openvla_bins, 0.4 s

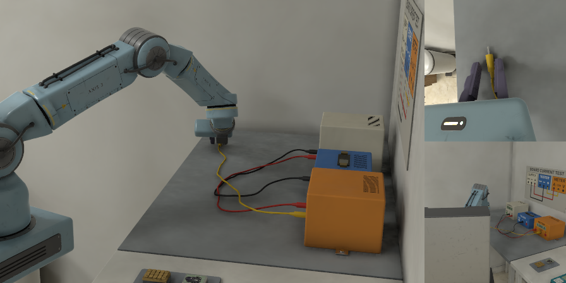R 31 -4 2013, 4 46 89, 100 3 -5, 24. Base. Camera 1417, 1 -95 -30

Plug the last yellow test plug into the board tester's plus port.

128 129 130 128 128 128 1 128 128 128
